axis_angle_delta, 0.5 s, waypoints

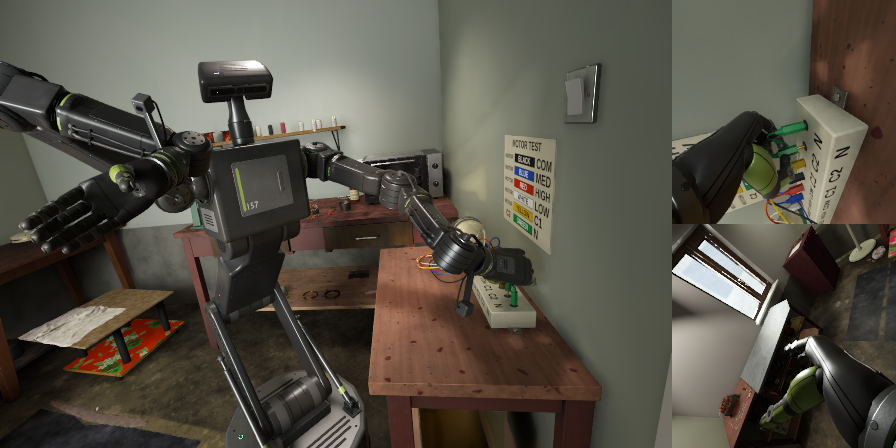R 409 -402 402, 89 -44 -14, -46 -84 -28, 96, tips 15 -12 123, 21 106 124, 4 106 125, -13 107 122, -28 104 102. L 617 301 69, -36 73 -59, -90 -44 0, 1, tips 18 -34 106, 19 -56 108, 7 -44 63, -11 -42 56, -22 -41 51. Base. Camera 908 -408 449, -76 59 -27, 64 76 -13

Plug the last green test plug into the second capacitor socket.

right position: 0.0 0.0 0.0; thumb: 0.0 0.0 0.0; index: 0.0 0.0 0.0
left position: 0.2 -0.5 -0.1; rotation: 0.17 0.58 -0.80 0.1; gripper: 0.0; thumb: 0.1 -0.5 -0.2; index: 0.1 0.5 -0.3; middle: 0.0 0.0 0.0; ring: 0.0 0.0 0.0; little: 0.1 0.0 0.0
base: 0.0 0.0 0.0
